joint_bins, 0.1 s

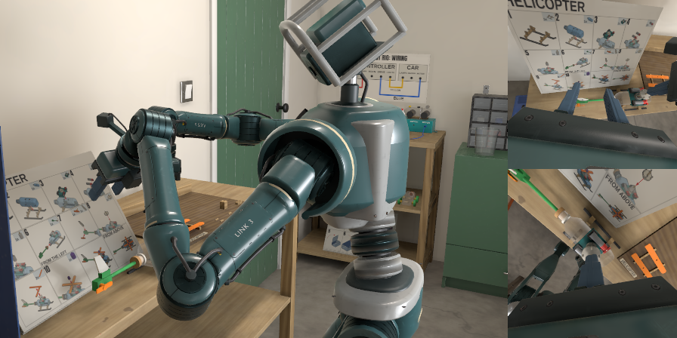R joints 87 -3 -78 74 -98 101 19, 451 89 1018, 1 0 -100, 84 -54 1, 0. L joints 26 58 6 132 -112 94 22, 439 306 1111, 68 -20 -70, -28 -96 1, 44. Torso joints 408. Base. Camera -267 1161 1423, 39 -89 -24, -91 -41 2

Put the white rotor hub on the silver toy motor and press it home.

130 141 127 145 131 122 136 0 138 123 113 125 127 127 122 70 128 128 128 128
